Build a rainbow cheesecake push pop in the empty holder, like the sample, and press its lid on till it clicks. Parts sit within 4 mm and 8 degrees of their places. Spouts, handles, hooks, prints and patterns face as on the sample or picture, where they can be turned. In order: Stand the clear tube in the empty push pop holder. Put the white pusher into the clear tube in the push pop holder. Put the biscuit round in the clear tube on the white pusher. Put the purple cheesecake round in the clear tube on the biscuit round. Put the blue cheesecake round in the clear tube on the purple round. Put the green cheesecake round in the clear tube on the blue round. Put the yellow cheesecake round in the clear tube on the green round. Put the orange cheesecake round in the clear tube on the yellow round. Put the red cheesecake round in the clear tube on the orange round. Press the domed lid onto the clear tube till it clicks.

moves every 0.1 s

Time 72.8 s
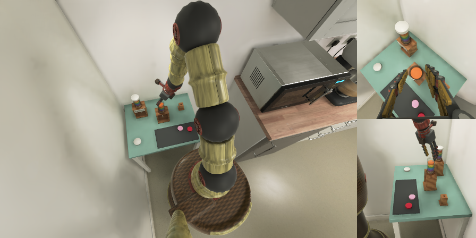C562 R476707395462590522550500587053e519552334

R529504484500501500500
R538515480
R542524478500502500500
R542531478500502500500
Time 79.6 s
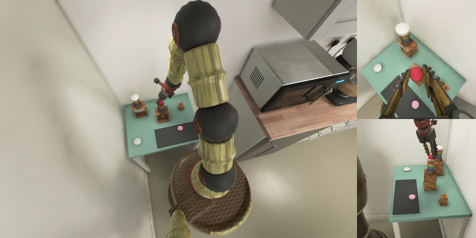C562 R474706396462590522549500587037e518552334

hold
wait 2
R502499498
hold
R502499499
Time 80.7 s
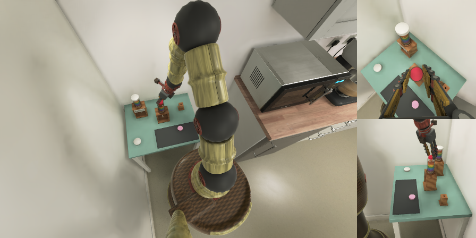C562 R475707396462590522549500587037e518552334

R501504499
R501503499500500500516
hold
R501500499
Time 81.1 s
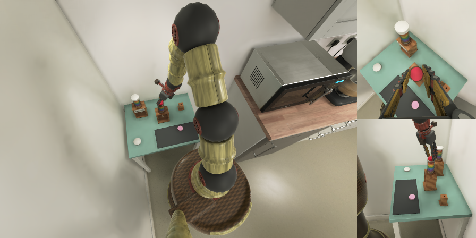C562 R475709396462590522549500587037e518553335

hold
hold
hold
hold
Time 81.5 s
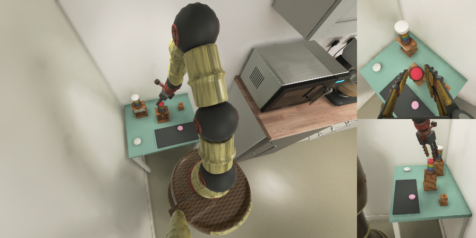C562 R475709396462590522549500587053e517554335

hold
hold
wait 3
R499492497500500500518
R496486493500499500500
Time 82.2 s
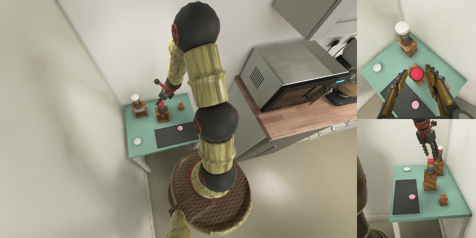C562 R474707395462590522549500587053e517553334

R487484483500498499500
R477488472499497498500
R468497464499495497500
R465510460499494497500
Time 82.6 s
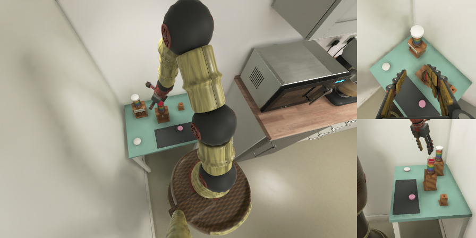C562 R463704384464592519544499590065e512548328

R466519460498494497500
R468524462498494496500
R470528464498493496500
R472531465498492497500
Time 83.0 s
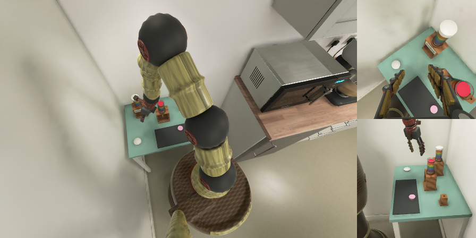C562 R449716368469594513535499594071e499554325

R474533466498493497500
R475535468499493497500
R476538470499493497500
R478540471499493497500
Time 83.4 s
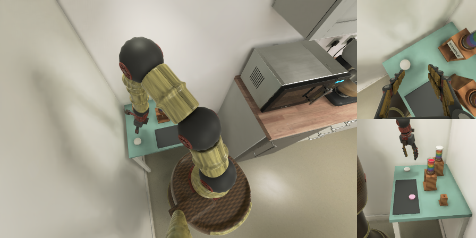C562 R438732355473596508525499597071e485566324

R479541474498494497500
R481541476498495497500
R485537481499496498500
R490531486500497499500
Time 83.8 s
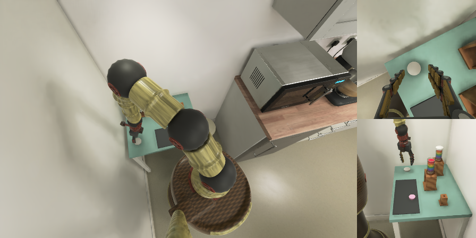C562 R430750345478597504518500598071e472581323

R496520492500498500500
R500511496
R501504498
hold
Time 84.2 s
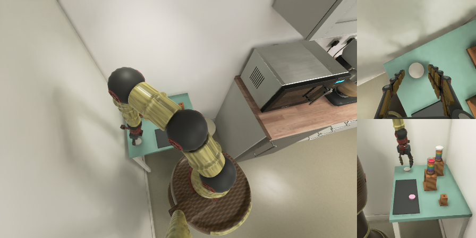C562 R429755343478597504517500599071e469588322

hold
hold
hold
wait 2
R503498500
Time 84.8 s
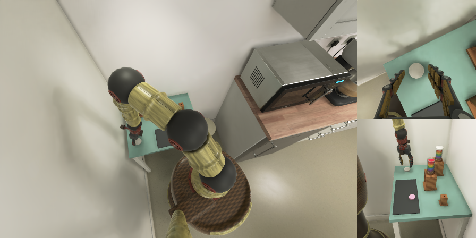C562 R429755344478597504517500599071e470588322

hold
hold
hold
R503506498
R504513498
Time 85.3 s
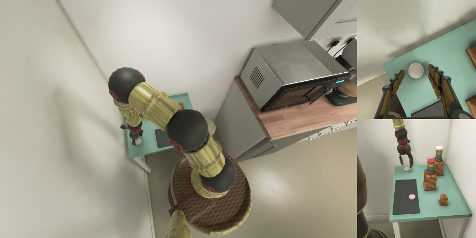C562 R429756344478597504517500599071e470588322

R504518498
R502519499
R502515499
R502507499500500500476
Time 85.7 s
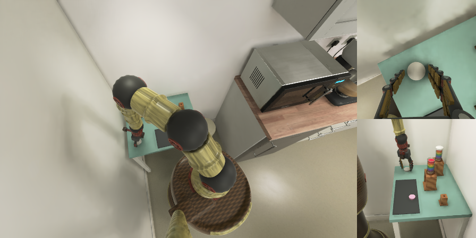C562 R430764343478598504517500599071e469596323

R501502500
hold
R502499499
hold
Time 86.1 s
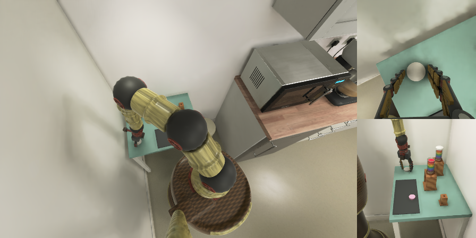C562 R430765343478598504517500599065e469597323

hold
hold
hold
hold
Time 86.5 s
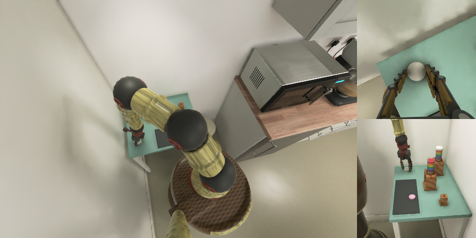C562 R430765343478598504517500599055e469597323

hold
R502499499500500501490
hold
hold
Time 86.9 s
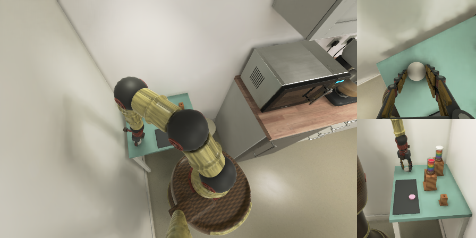C562 R430765343478597504517500599054e470598323

hold
hold
hold
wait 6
R503493500
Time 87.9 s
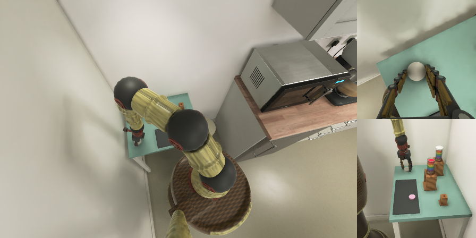C562 R430765343478597504517500599054e470598323

R505485502
R511472507501502500500
R518463510500503500500
R524458514500504500500
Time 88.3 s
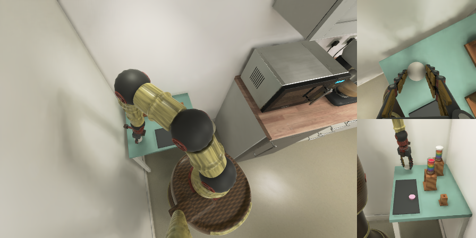C562 R434755346477597505519500598054e475587323

R528457517500505499500
R529457519500506499500
R529459520500506500500
R530461521500506500500
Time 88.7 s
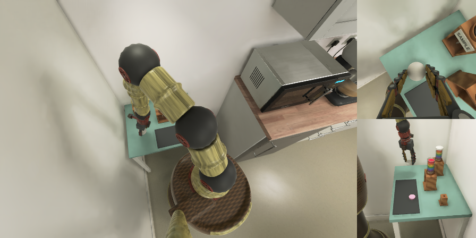C562 R445737355478597507527500596054e483570327

R531461522500506499500
R531463522499507499500
R530466523499507500500
R531466525500506500500
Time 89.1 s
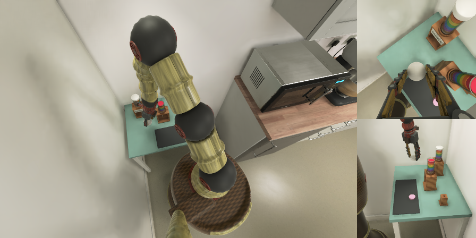C562 R456721365478597508536500593054e495556329

R532466527501506499500
R532468530500507499500
R531471533500506500500
R529477538500505500500
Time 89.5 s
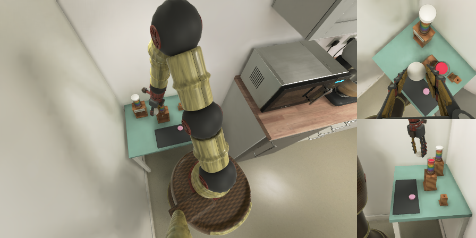C562 R468707378479597510544500590054e508548327

R526485540500505499500
R518497536500504499500
R510507528501503499500
R504511517
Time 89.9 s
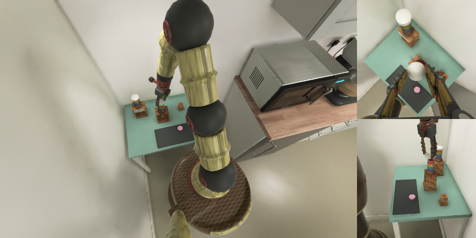C562 R476705393481598510549501587054e513550333

R500509507
R500504501
hold
hold
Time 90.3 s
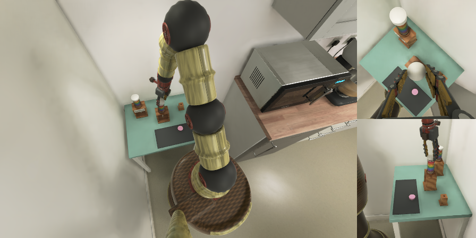C562 R476708395481597512550499587054e512552335

R501499499
hold
hold
hold
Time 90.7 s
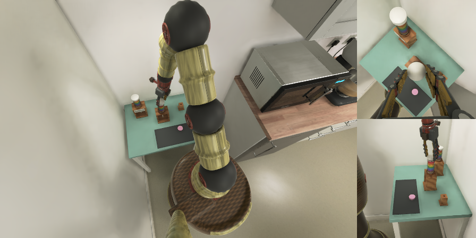C562 R476708395481597511550500587054e512552335

hold
hold
hold
R500498499
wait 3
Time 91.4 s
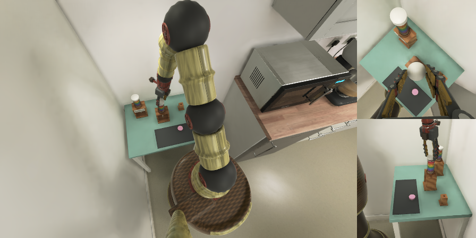C562 R475708395481597511550499587054e512552335

R501501499
R501504498
R501505498
R501504499500499501500
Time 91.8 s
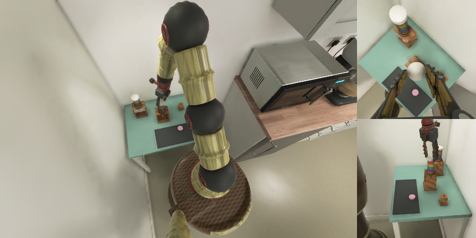C562 R475710395481597511549500587054e512553336

R501503499
R501503499
R501503499
R501504499
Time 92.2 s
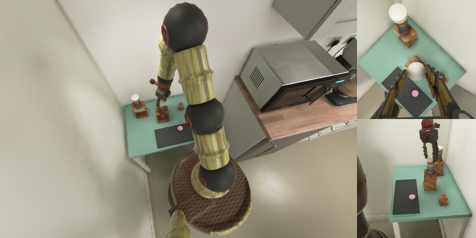C562 R475712395480597511549500587054e511554337

R501505499
R501508499
R501510499
R501513499
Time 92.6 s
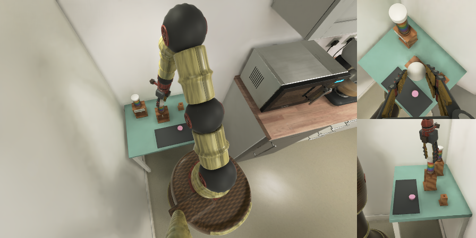C562 R475712396480597511549500587054e510555339

R501515499
R501516499
R501517499
hold
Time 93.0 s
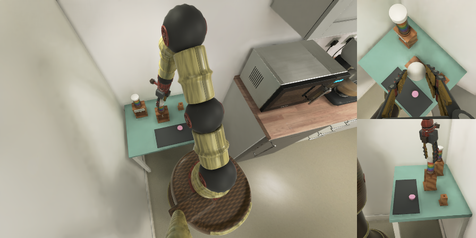C562 R474712398479597512549500587054e510556341

hold
R501513499
R501510499
R501505499
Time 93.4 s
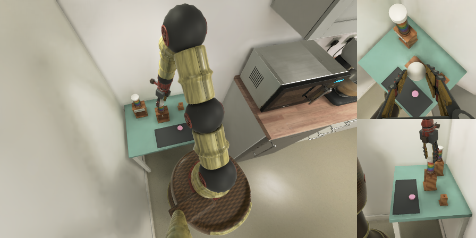C562 R474712397479597511549500587054e510556340

R501501498
R501498498
R502495498
R502494498
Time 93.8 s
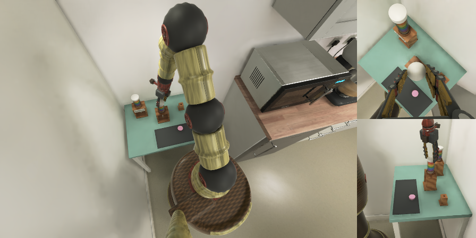C562 R475711395480597511549500587054e512554337

R502493498
hold
hold
hold
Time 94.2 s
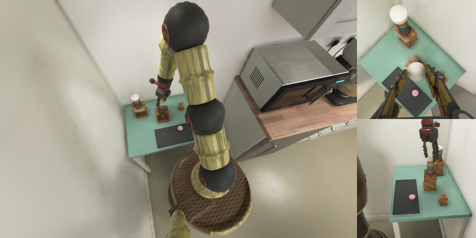C562 R475710395480597511549500587054e512554336

R501500499
R501501499
R501501499
R501500499500500500519
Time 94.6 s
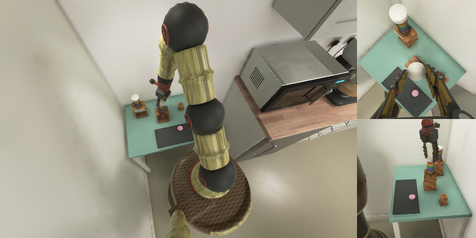C562 R475711395480597511549500587054e512554337

R501500499
R501500499
hold
hold
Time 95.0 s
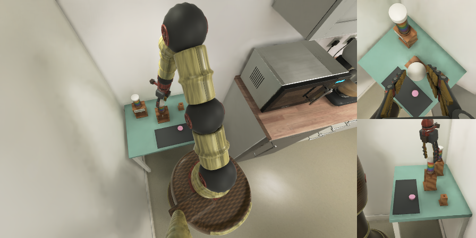C562 R475712395480597511549500587066e511554337

hold
hold
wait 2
R502494499500500500526
R504487498
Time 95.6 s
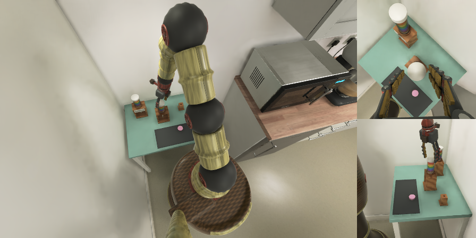C562 R475711395480597511549500587073e512554337

R510477494501500502500
R517470490503500504500
R523471486504500507500
R526477483504500509500
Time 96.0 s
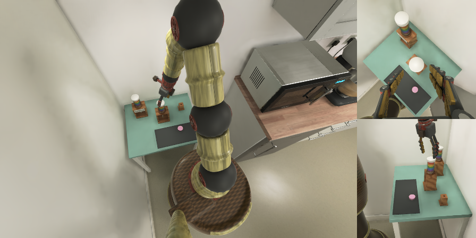C562 R482700391475596515549499587081e519545328

R528483483505500510500
R528486484505500510500
R528488484505500509500
R526490485505500508500
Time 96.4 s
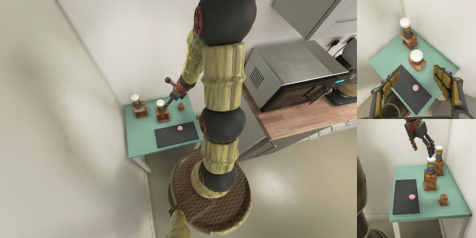C562 R493694385461589522549500587099e530539322

R524492485504500507500
R518494488503500505500
R511496492502500503500
R505498496
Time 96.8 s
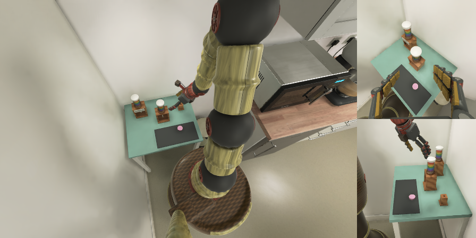C562 R501692381454585527550499587099e536538320

hold
hold
hold
R500498498
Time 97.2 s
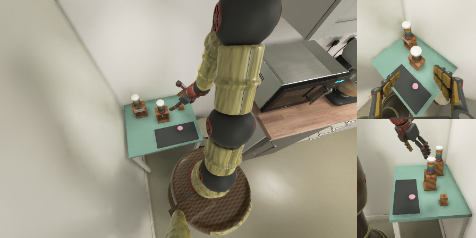C562 R501692380454585527550500587100e537538319

hold
hold
hold
hold
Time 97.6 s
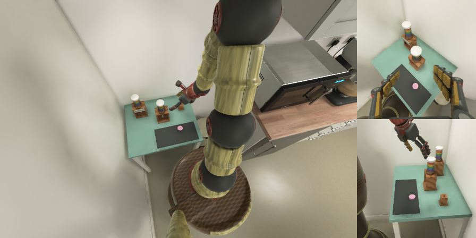C562 R501692380454585527550500587099e537538319

R500499498
R500499498
hold
R500499499
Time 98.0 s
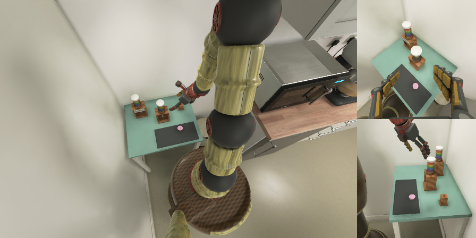C562 R501692380454585527550500587099e537538319

hold
hold
hold
hold
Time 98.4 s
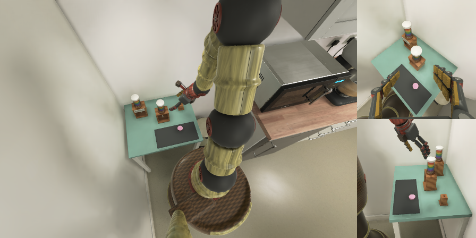C562 R501692380454585527550500587099e537538319

done
